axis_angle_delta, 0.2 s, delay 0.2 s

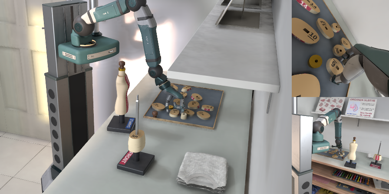R 573 170 23, 10 -15 -98, 86 51 1, 37, tips 15 11 124, 15 82 126, 6 44 74. Base. Camera 1542 -1178 861, -60 68 -42, 74 67 3

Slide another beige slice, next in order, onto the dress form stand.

position: -0.1 0.0 -0.2; rotation: -0.69 -0.41 -0.60 0.2; gripper: 1.5; thumb: 0.1 0.7 -0.1; index: 0.1 -1.0 -0.1; middle: 0.0 0.0 -0.2
base: 0.0 0.0 0.0
